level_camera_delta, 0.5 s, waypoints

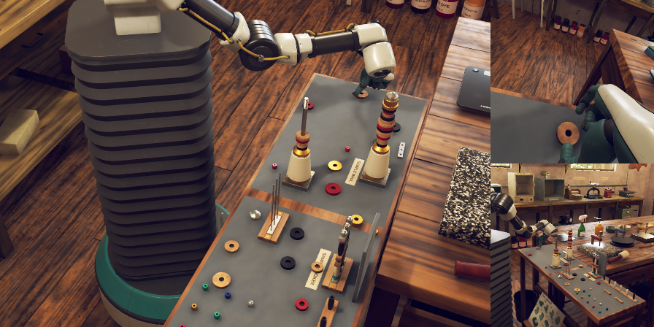R 345 1011 1426, -26 95 19, 59 0 81, 29, tips 16 17 107, 16 78 108, 7 43 74, -10 40 66, -21 39 59. Base. Camera 1895, 1 67 74, 100 -1 0

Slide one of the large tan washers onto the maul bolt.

R500526501500500500499t500500500i500500500m500500500r500501499l500500500 B500500500
